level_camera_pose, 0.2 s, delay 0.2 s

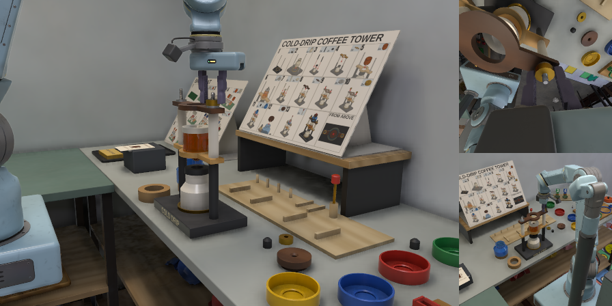R -46 66 829, 0 100 0, 90 0 -44, 28. Camera 1146, 0 21 98, 100 0 0
R488516457500600500590500456028

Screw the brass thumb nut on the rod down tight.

R491517459500600501529501404019
